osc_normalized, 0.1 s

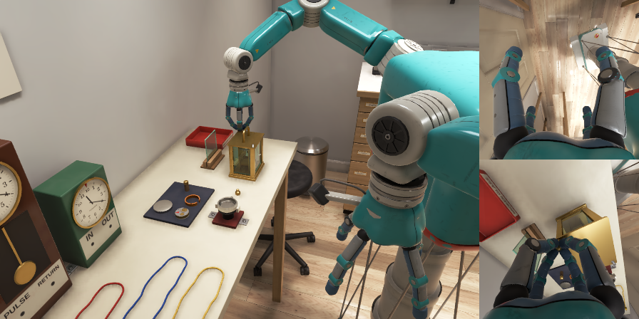R 493 -338 139, 1 0 -100, 3 100 0, 7, tips 0 -10 122, 9 0 122, 0 10 123, -10 0 122. L 299 340 234, 0 0 -100, 40 -91 0, 126, tips 0 73 123, 73 0 123, 0 -73 123, -73 0 123. Base. Camera 473 663 604, 2 -86 -51, -100 -1 -3

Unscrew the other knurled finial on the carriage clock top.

[0.000, 0.000, 0.000, 0.004, 0.000, 0.343, 1.00, 0.000, 0.000, 0.000, 0.000, 0.000, 0.000, 0.000, -0.009, -0.008, 0.003, 0.000, -0.008, 0.000, 0.000, 0.000, 0.000, 0.000, 0.000, -1.00, 0.000, 0.000, 0.000, 0.000, 0.000, 0.000, 0.000, 0.000, 0.000, 0.000, 0.000, 0.000, 0.000, 0.000, 0.000]
